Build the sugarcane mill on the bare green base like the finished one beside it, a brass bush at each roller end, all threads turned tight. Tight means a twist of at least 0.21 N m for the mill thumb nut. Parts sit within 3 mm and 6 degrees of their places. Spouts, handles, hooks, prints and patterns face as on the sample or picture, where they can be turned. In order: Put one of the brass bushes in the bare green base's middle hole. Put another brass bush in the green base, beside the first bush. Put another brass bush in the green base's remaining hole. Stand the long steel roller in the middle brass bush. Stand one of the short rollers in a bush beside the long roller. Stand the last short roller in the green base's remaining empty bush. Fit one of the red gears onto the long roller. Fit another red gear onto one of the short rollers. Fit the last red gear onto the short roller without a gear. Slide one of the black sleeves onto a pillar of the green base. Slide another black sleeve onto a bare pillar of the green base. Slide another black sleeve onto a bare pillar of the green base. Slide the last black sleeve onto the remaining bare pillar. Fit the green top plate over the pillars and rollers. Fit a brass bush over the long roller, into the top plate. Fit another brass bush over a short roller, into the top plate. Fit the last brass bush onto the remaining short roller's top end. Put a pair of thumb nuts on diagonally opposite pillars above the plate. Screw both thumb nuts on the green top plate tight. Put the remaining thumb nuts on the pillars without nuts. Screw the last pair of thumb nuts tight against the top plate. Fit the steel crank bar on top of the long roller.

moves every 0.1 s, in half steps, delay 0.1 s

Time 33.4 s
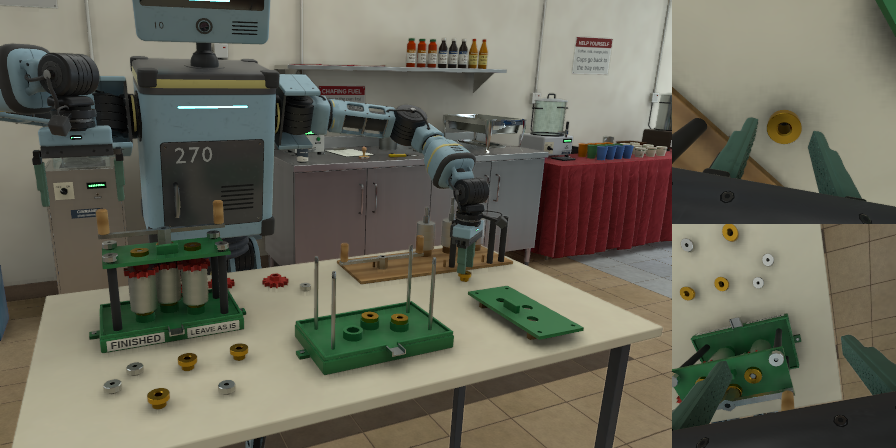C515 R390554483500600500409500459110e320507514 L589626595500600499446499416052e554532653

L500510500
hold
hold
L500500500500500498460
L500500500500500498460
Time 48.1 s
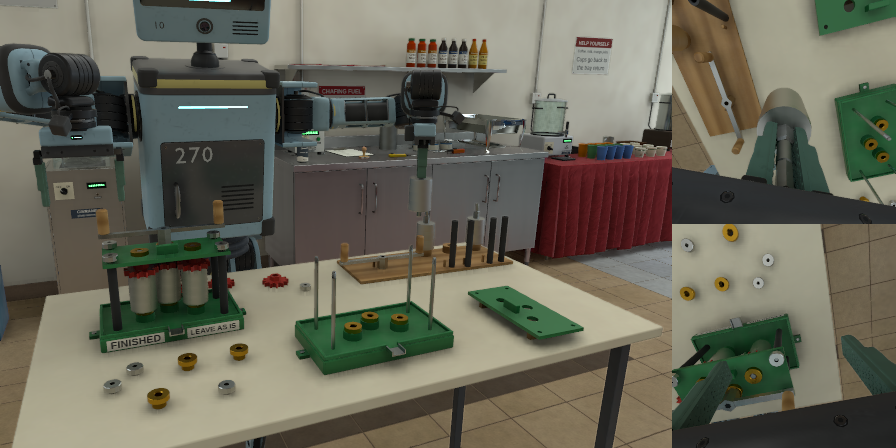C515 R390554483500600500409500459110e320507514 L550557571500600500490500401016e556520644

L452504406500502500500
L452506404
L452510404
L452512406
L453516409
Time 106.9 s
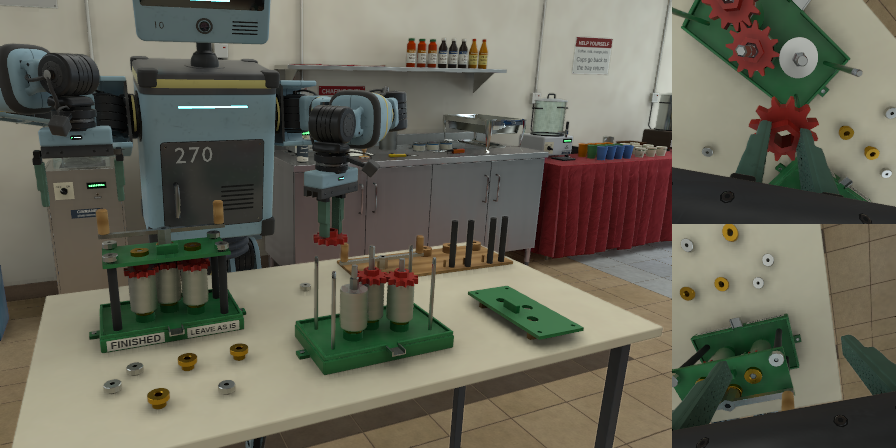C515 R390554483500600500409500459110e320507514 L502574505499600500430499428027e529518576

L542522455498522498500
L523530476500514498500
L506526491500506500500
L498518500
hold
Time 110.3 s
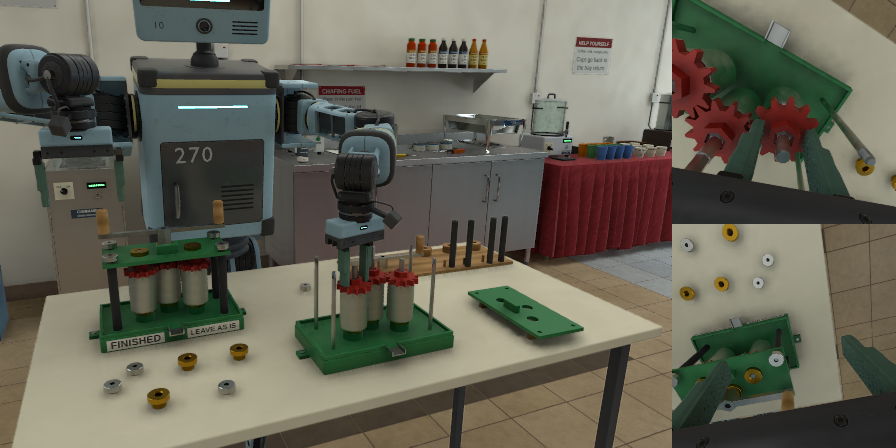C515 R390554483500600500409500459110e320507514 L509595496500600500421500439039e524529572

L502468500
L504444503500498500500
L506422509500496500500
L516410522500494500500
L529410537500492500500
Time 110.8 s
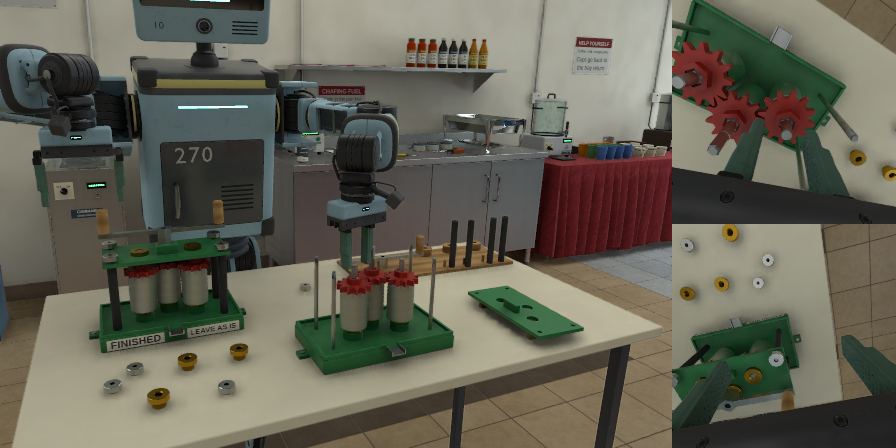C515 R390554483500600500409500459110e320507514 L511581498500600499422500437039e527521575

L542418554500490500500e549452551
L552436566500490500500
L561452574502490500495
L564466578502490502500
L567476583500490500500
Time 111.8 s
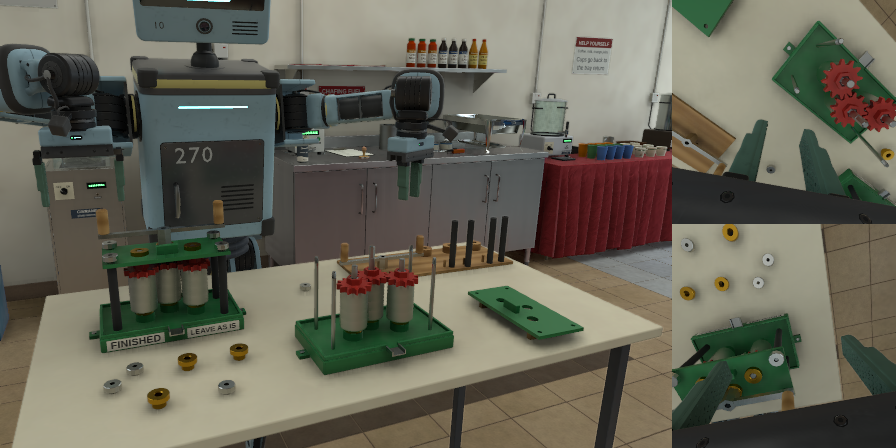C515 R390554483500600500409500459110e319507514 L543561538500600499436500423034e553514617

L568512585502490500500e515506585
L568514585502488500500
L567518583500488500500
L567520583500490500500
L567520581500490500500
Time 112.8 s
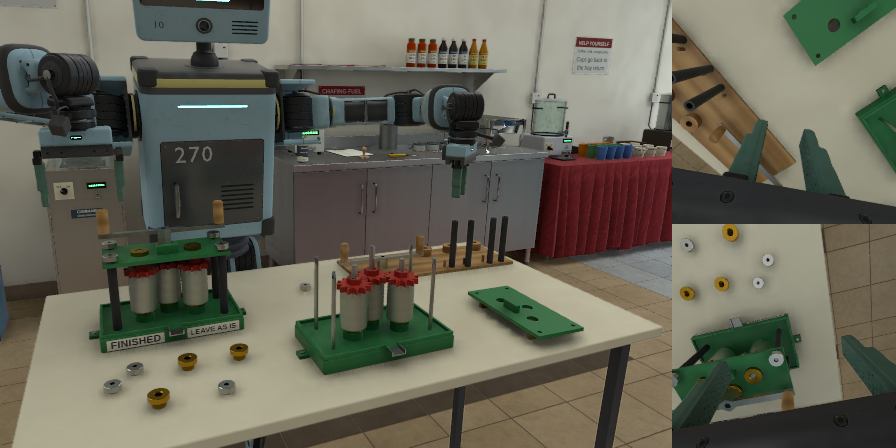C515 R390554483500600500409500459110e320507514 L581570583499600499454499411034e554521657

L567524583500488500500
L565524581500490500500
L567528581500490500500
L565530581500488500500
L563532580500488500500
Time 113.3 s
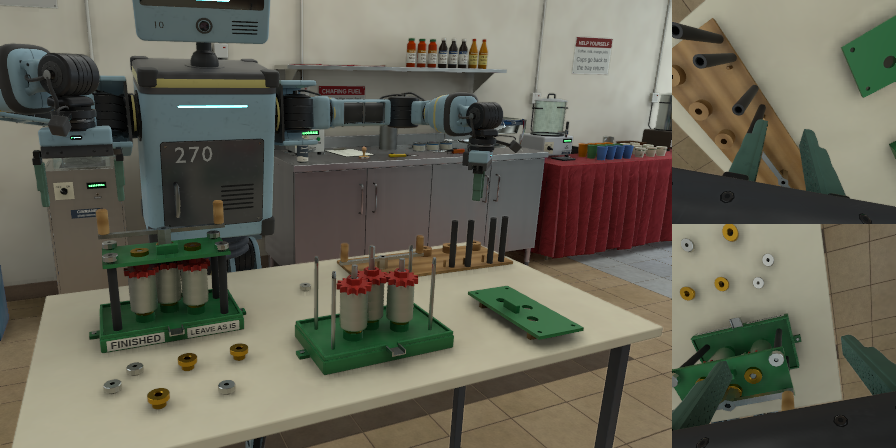C515 R390554483500600500409500459110e320507514 L599577606499600499463499407034e551523667

L564534578500490498500
L555538568500492498500
L544540554502492498500
L531538537502494500500
L515532517
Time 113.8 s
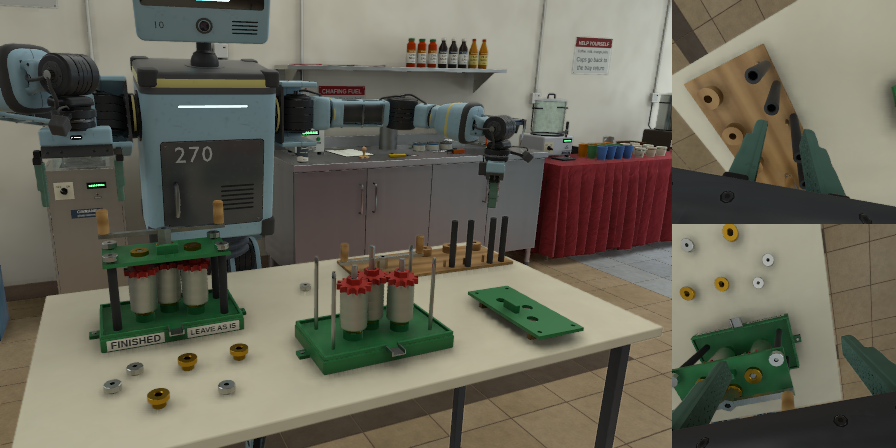C515 R390554483500600500409500459110e320507514 L614588624500600500472500404034e551524667

L505524505
L502510500500498498500
hold
hold
hold
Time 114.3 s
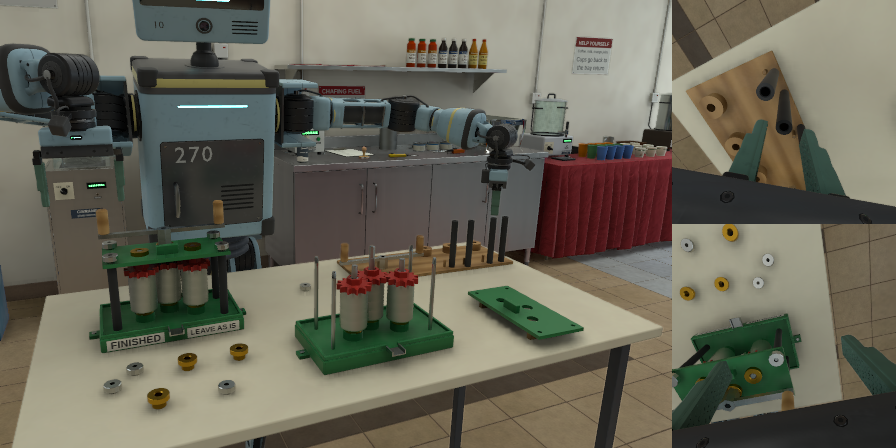C515 R390554483500600500409500459110e320507514 L616592625500600500473500404034e551524666

L500518500
L500538500498502500500
L500552500
L500554500
L498544500
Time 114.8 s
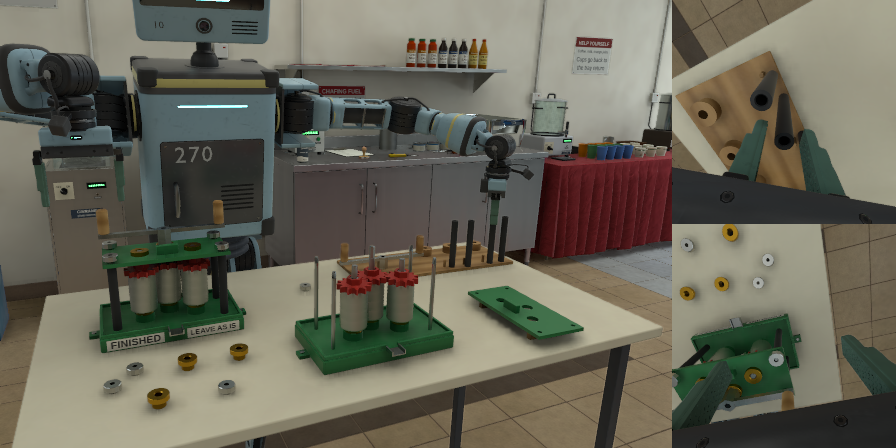C515 R390554483500600500409500459110e320507514 L616602625500600499472499404034e552526664

L500530502
L500516500
hold
hold
L500498502500500500466
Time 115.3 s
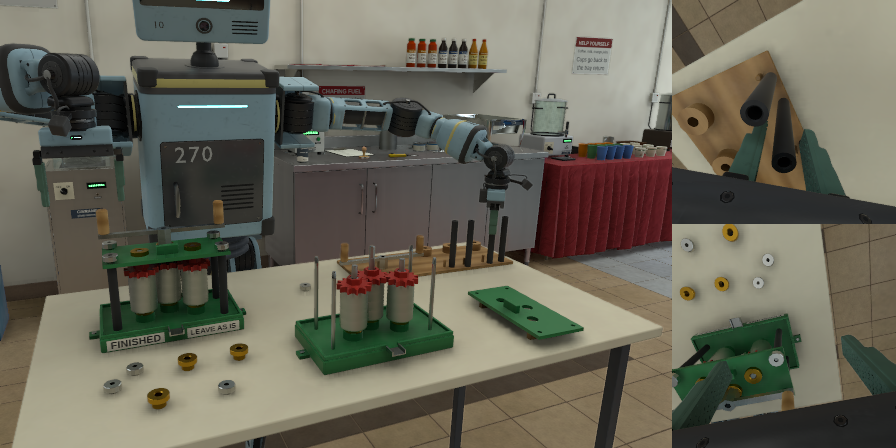C515 R390554483500600500409500459110e320507514 L616606625500600499472499404034e552526663

hold
L500500500
hold
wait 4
L500502498
hold
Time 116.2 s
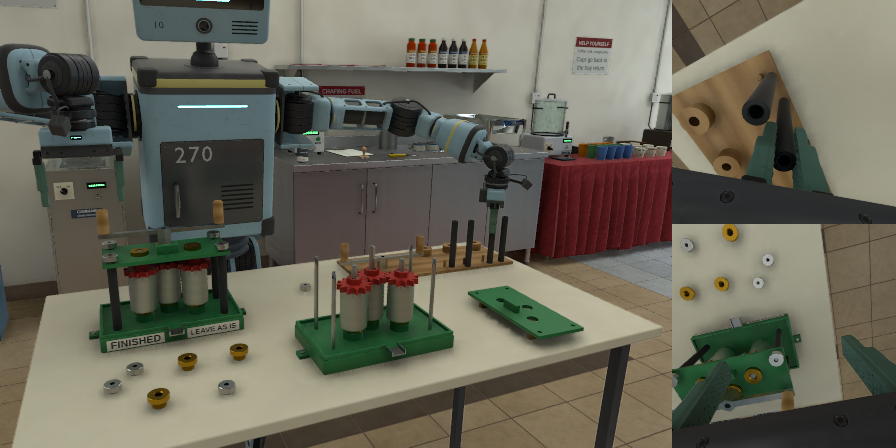C515 R390554483500600500409500459110e320507514 L615606625500600499472499404016e552526663

hold
L500502498
hold
L500500498
L500482498
L498460498
L489440485500504500500
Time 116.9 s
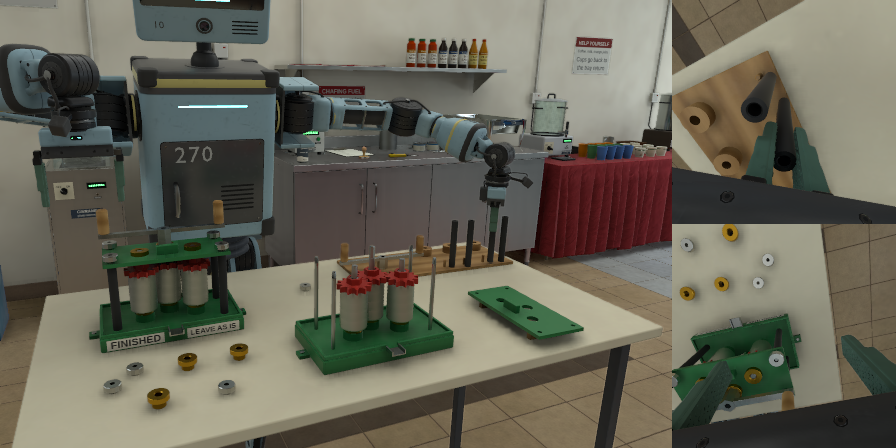C515 R390554483500600500409500459110e320507514 L615602625500600499472499404016e552526664

L476430469500508500500
L460432447500510500500
L449440430500512500500
L444450423502514500500
L441454421502516502500
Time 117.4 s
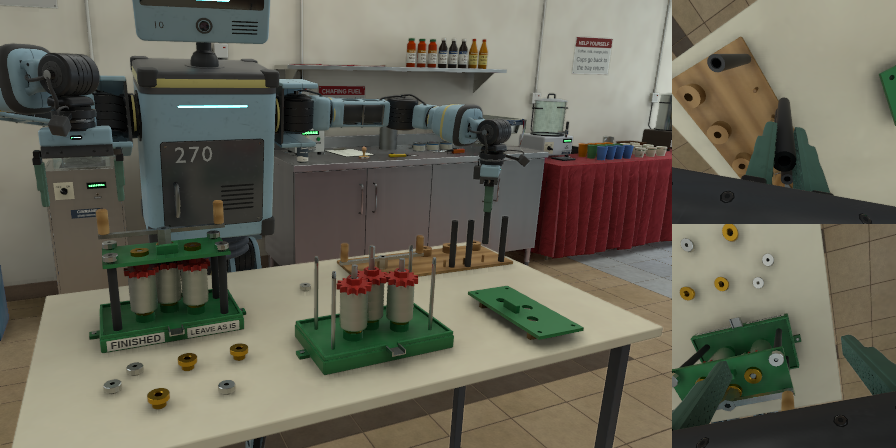C515 R390554483500600500409500459110e320507514 L604584610501600499462500407016e551523667

L441456419500516502500
L441458419498514502500
L439460418500514500500
L439462418500514500500
L441464419500514500500
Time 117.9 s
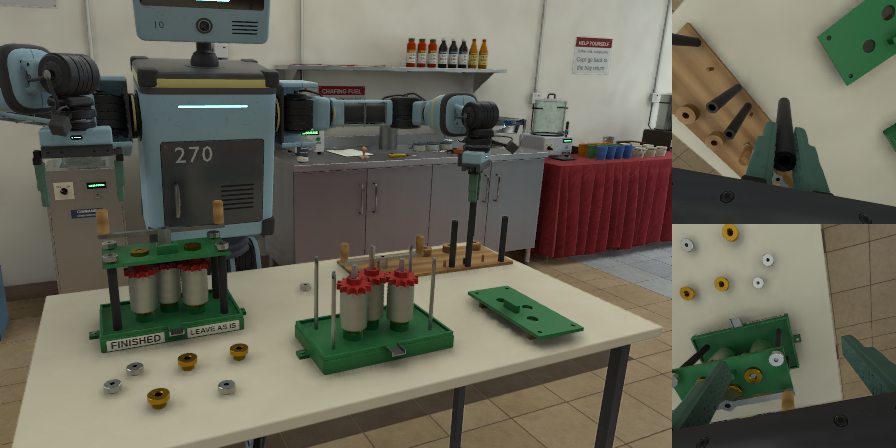C515 R390554483500600500409500459110e320507514 L587573588500600499450499414016e553523658

L440464416500516502500e511486445
L438464416500516502500
L439464418500514500500
L440468416500514500500
L438468416500514500500
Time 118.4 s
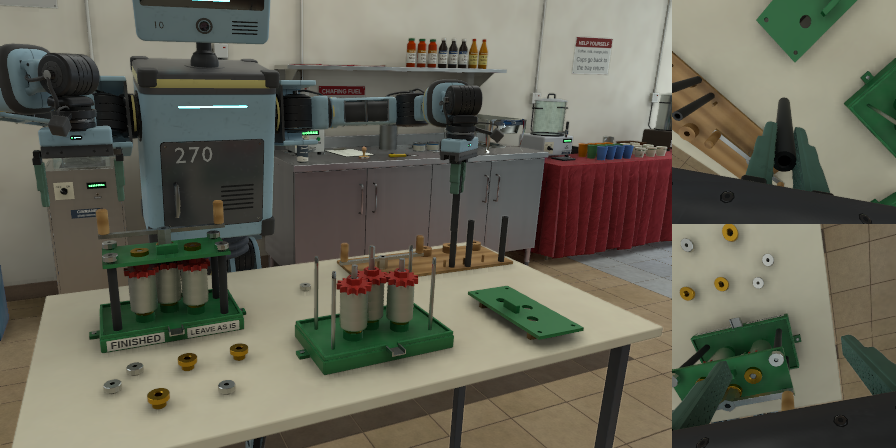C515 R390554483500600500409500459110e320507514 L570563565500600499438500422016e556519641

L438468416500514500500
L439470418500516500500
L438472416500516502500
L438474416500514500500e482480417
L440478416498514500500e478478418
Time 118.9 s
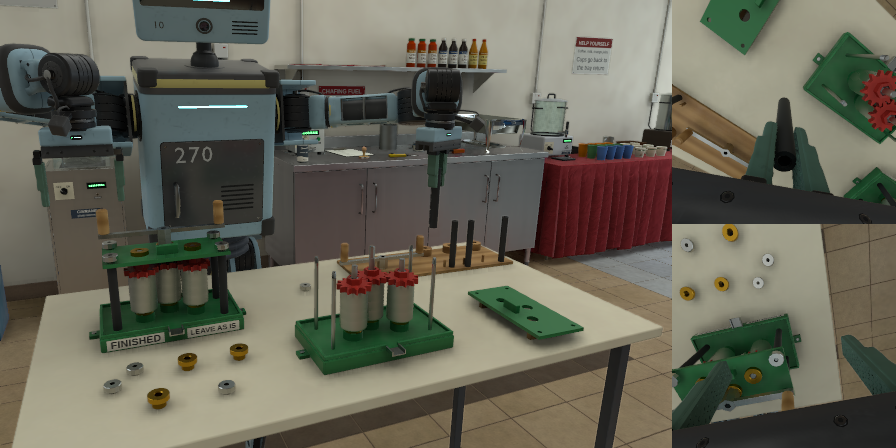C515 R390554483500600500409500459110e320507514 L553555542500600500427500431016e553515618

L441486419498514500500
L450504433500512500500
L462516447500510500500
L479524471
L494526491
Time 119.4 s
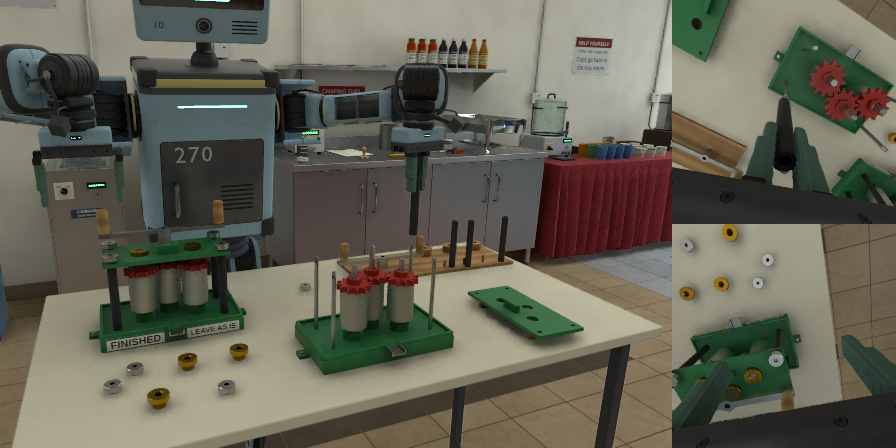C515 R390554483500600500409500459110e320507514 L541556526500600500421500439016e548514603

L502518500
L502506502
hold
hold
L500504500
L502510502
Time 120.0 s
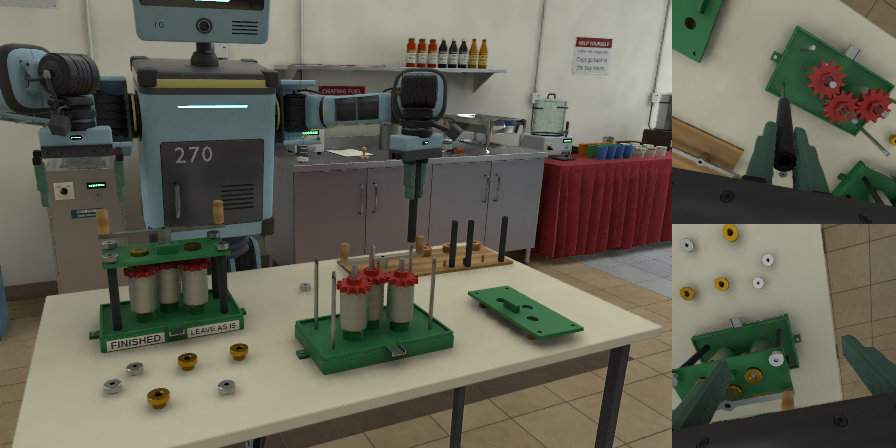C515 R390554483500600500409500459110e320507514 L541559526500600500421500439016e548516603

L502514502
L500514500
L498512500
L500512500
L500514500
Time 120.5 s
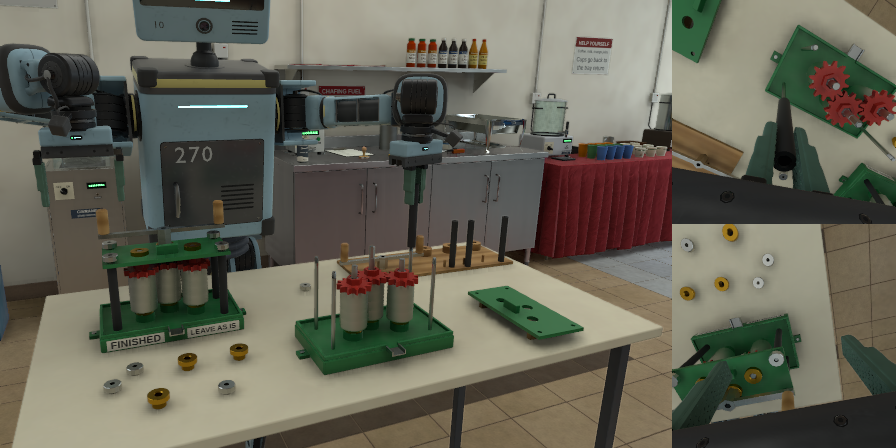C515 R390554483500600500409500459110e320507514 L541562526500600500421500439016e548517603

L500514500
L500512500
L500510500
hold
hold
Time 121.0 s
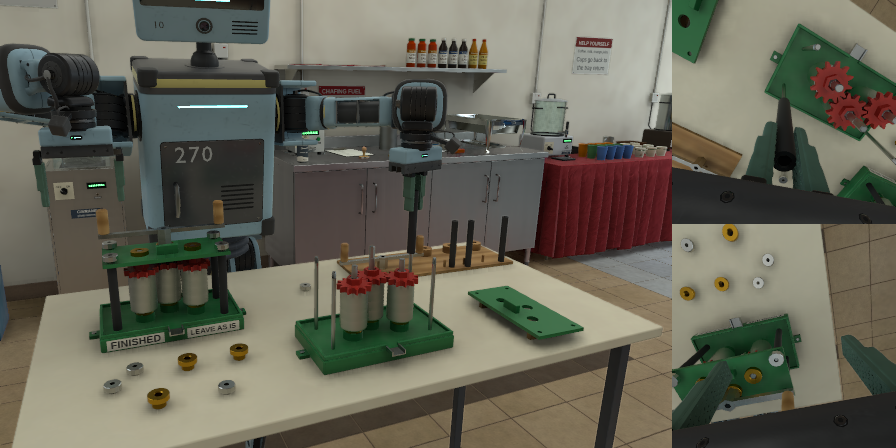C515 R390554483500600500409500459110e320507514 L541566526500600500421499439016e548518603

hold
hold
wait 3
L500516500
L500536500
L500562502
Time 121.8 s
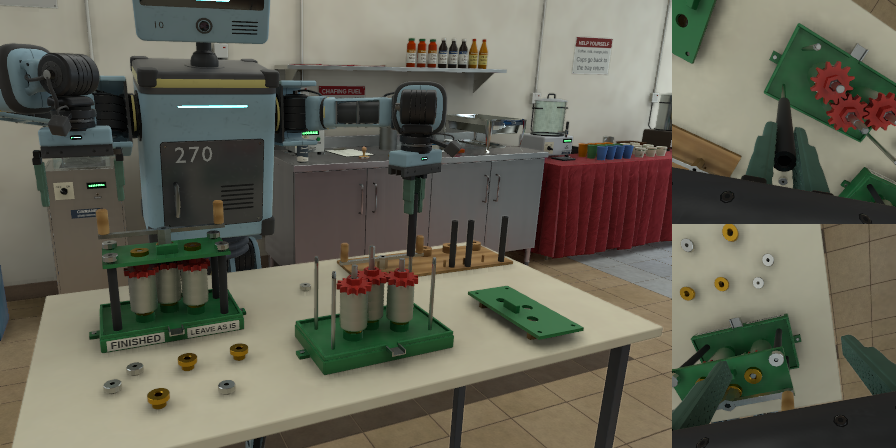C515 R390554483500600500409500459110e320507514 L541569526500600500421500439016e548520604

L500578500
L500586500
L500586500
L500578500
L500566500
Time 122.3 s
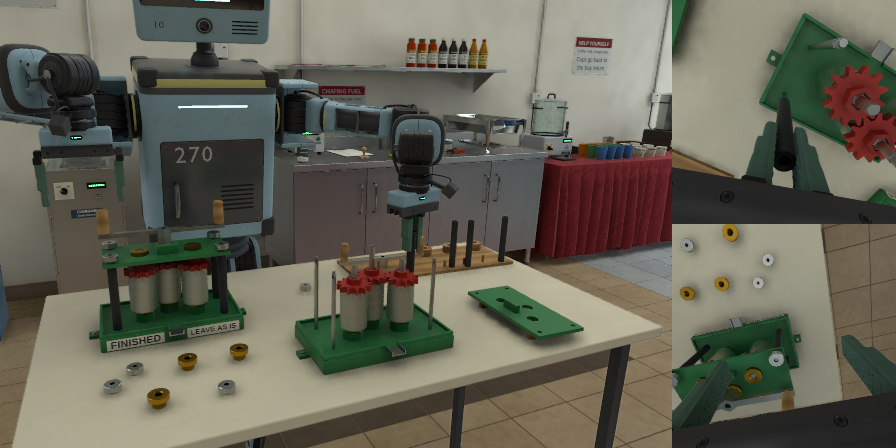C515 R390554483500600500409500459110e320507514 L541592527499600500421499439016e548530604

L500550500
L500536500
L500522500
L500512500
hold
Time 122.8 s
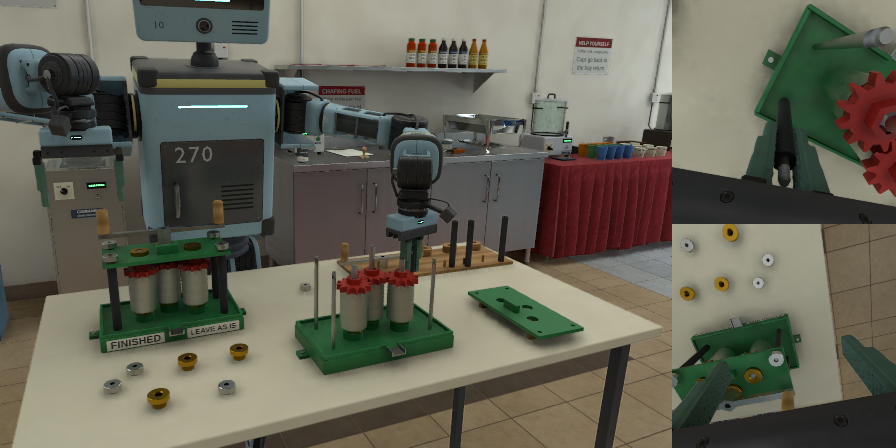C515 R390554483500600500409500459110e320507514 L541601526499600499421499439016e548533603

hold
L500500500500500500512
hold
hold
hold
L500496500
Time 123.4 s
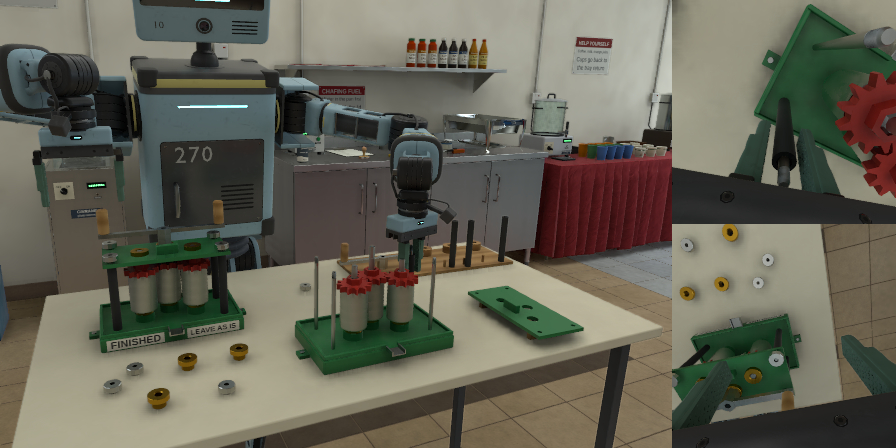C515 R390554483500600500409500459110e320507514 L541601526499600499421499439028e548533603

L500480500e502484500
L500458500
L500432500
L501414504
L509404518500498500500
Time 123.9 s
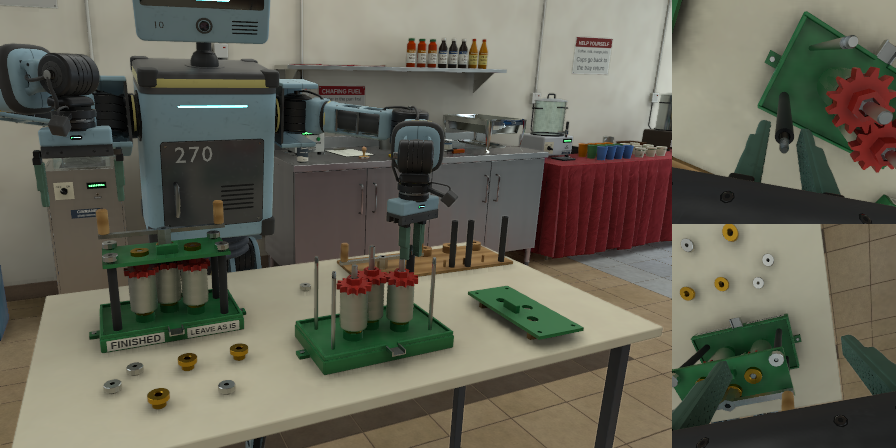C515 R390554483500600500409500459110e320507514 L541586527500600499421499439028e549527604

L516408534500496500500
L527420557500494500500
L536442575502494500506
L542464586502494500500
L545480591500492500500
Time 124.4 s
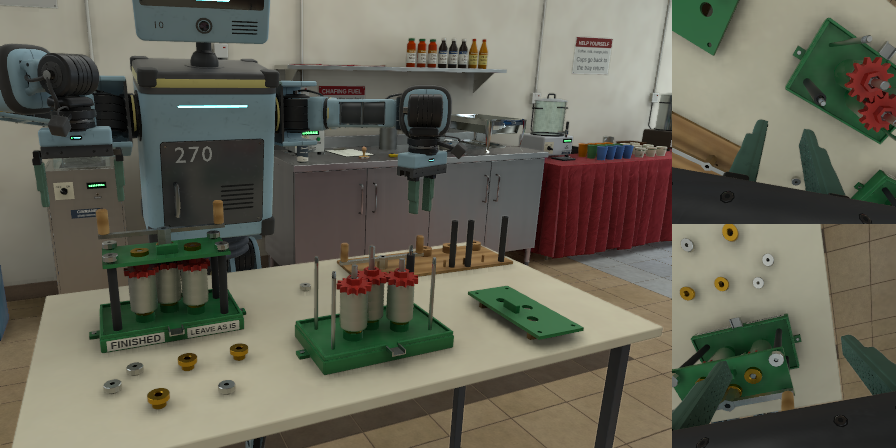C515 R390554483500600500409500459110e320507514 L549568543500600499424500435034e554520620

L548494596500492500500
L547504597500492500500
L546512597502494500500
L546518595502494500500
L544522593500492500500
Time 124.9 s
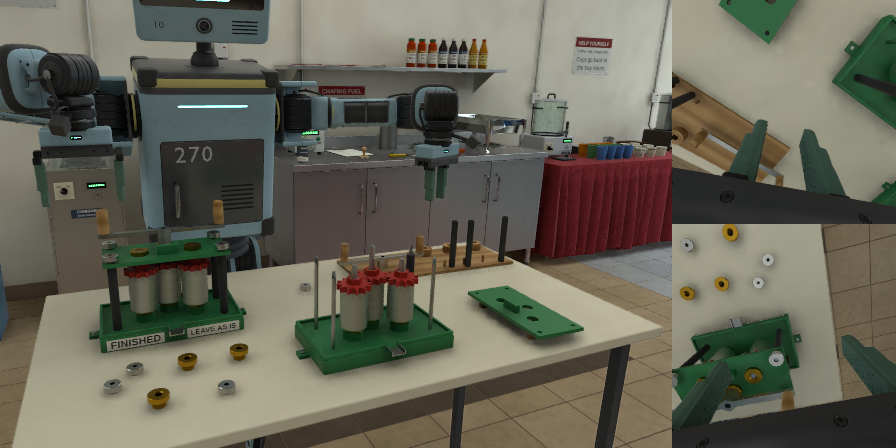C515 R390554483500600500409500459110e320507514 L562569569500600499429500430034e555522646

L546524593500492500500
L546524595502494500500
L546526595502494500500
L544530593500492500500
L545532591500492500500
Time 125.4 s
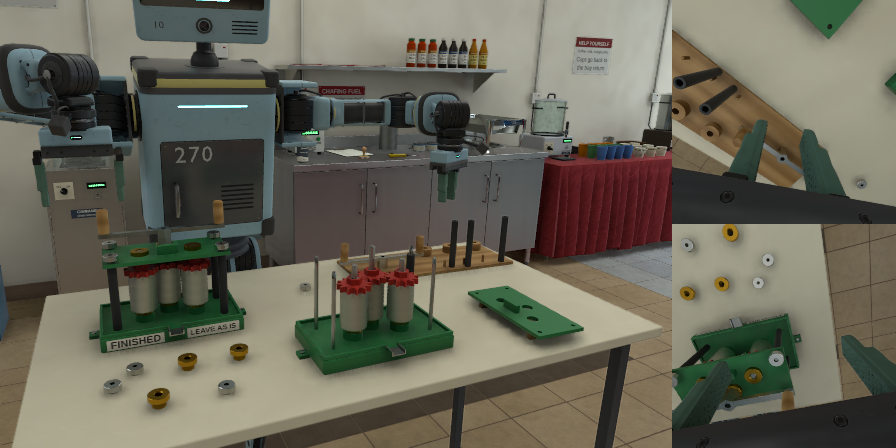C515 R390554483500600500409500459110e320507514 L575576595500600499434499425034e550523669

L541536588500494500500e473502560
L539540581500494500500e476506548
L533544566500494500500e480506537
L525544548500496500500
L513538525
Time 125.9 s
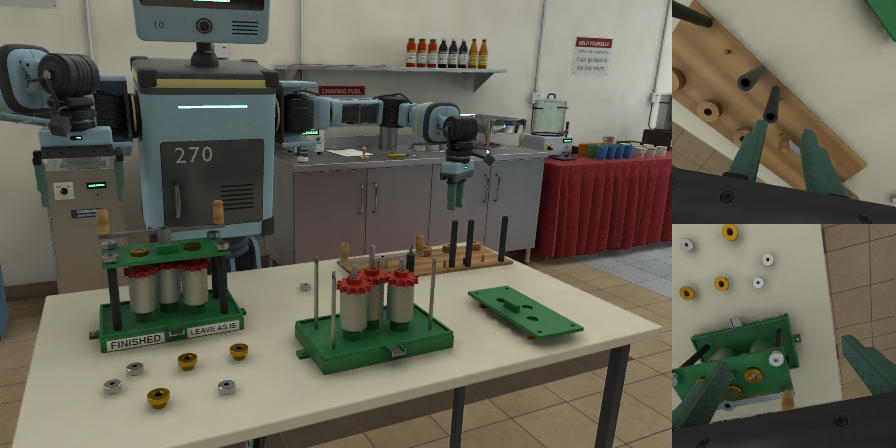C515 R390553483500600500409500459110e319507514 L585587614499600499438499421034e544523681

L504532509
L502516502
L500504500
L500500500500498500500
hold
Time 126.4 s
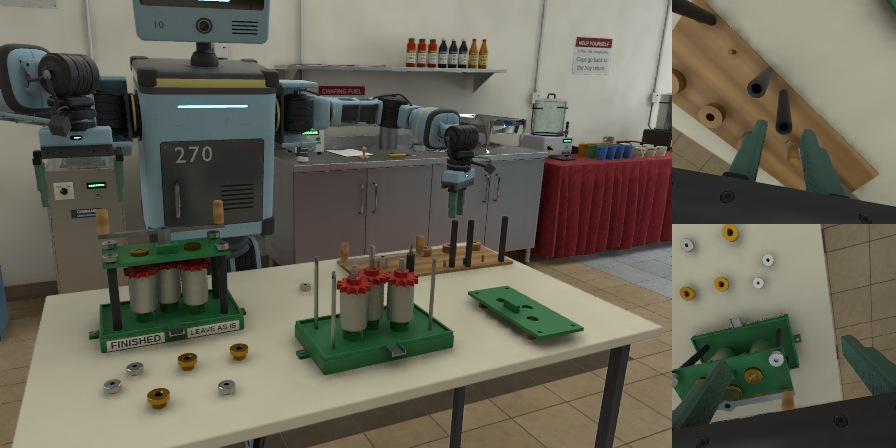C515 R390554483500600500409500459110e320507514 L585592616499600499439499421034e544523681

L500504500
L500518500
L500536500
L500550500
L500554500
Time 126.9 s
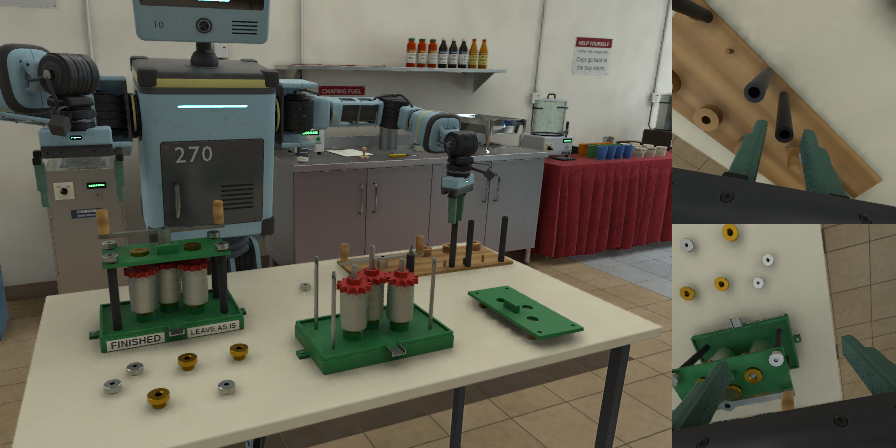C515 R390554483500600500409500459110e320507514 L585599616499600499439499421034e545523679

L500544500
L500530500
L500514500
L500504500
hold
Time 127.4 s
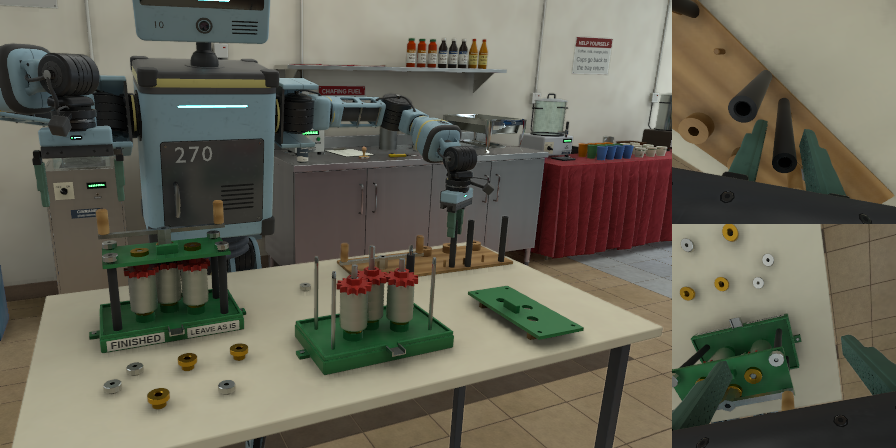C515 R390554483500600500409500459110e320507514 L585606616499600499439499421034e546524677

L500500500502500500466
hold
hold
hold
hold
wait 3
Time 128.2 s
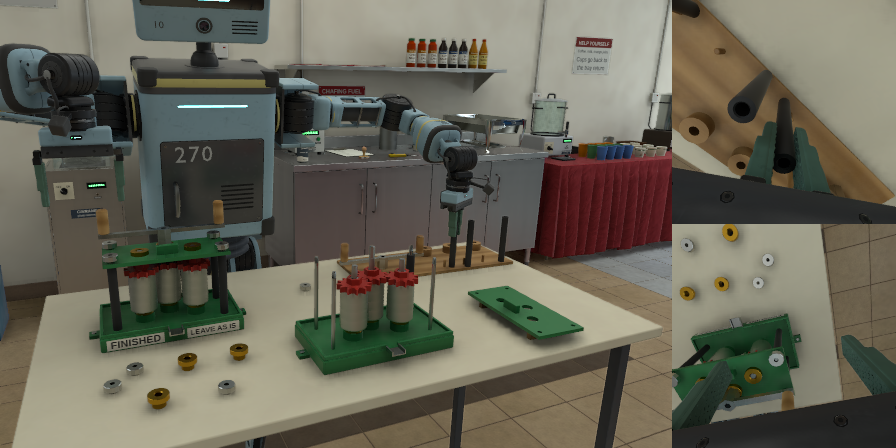C515 R390554483500600500409500459110e320507514 L585606616499600500439499421017e546524677

L500480500
L496458497
L487442485
L474434468500502500500
L459438449500504500500
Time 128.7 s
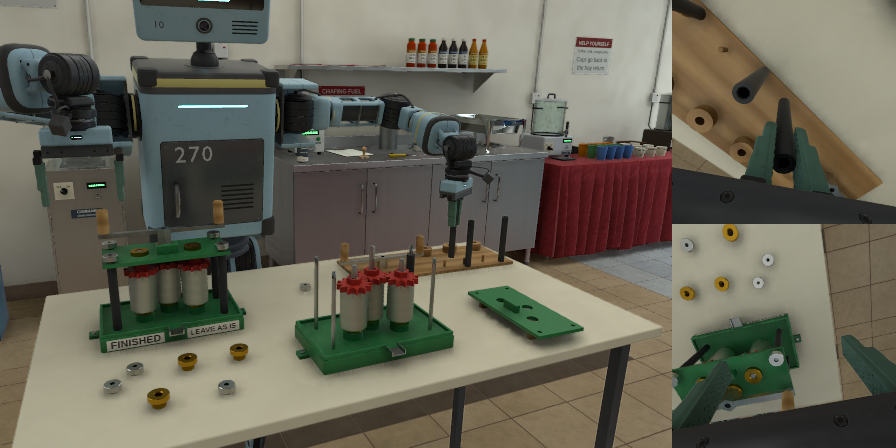C515 R390554483500600500409500459110e320507514 L582594612499600500439499421017e545523679

L446448434500506500500
L438454426500506500500
L436458424
L436460422500504502500
L434464421500506502500
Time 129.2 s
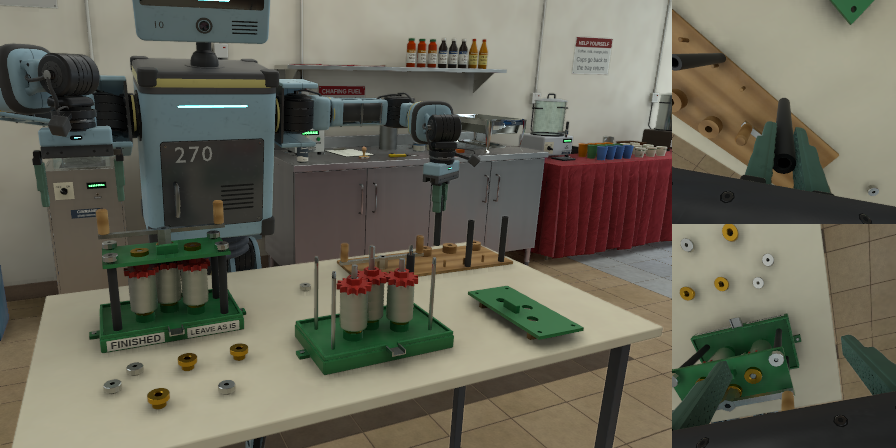C515 R390554483500600500409500459110e320507514 L566581593499600500435500424017e550523669

L434466421500506500500
L434466421500506500500
L434466421e518490422
L434468421500504502500
L434468421500506500500
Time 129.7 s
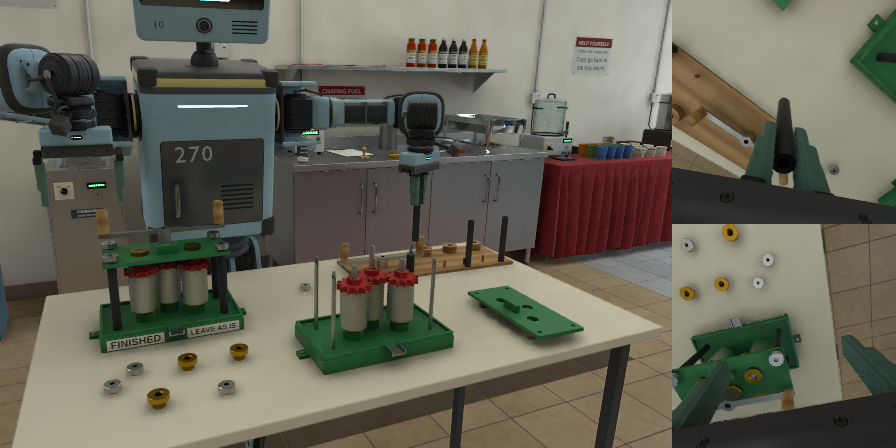C515 R390554483500600500409500459110e320507514 L548572572499600500431500427017e555521649

L432472421500506500500
L434470421498506500500
L434470421500506502500e494482409
L434470421500504502500e489478406
L432472421500504500500
